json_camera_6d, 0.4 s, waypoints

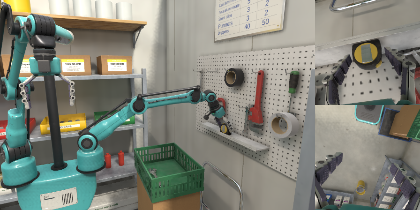R -358 7 654, 1 98 19, 93 -8 36, 116. L 440 148 1256, 50 79 35, -37 -17 91, 87. Camera 1557, -1 -98 -19
{"right": {"position": [-0.358, 0.007, 0.654], "rotation": [-0.368, -0.174, 0.914, 0.930, -0.079, 0.359], "gripper": 0.116}, "left": {"position": [0.440, 0.148, 1.256], "rotation": [-0.782, 0.589, -0.204, -0.367, -0.171, 0.914], "gripper": 0.087}}

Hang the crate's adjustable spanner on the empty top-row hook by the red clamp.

{"right": {"position": [-0.359, 0.007, 0.654], "rotation": [-0.368, -0.172, 0.914, 0.930, -0.080, 0.359], "gripper": 0.116}, "left": {"position": [0.354, 0.116, 1.221], "rotation": [-0.783, 0.588, -0.203, -0.366, -0.172, 0.915], "gripper": 0.087}}
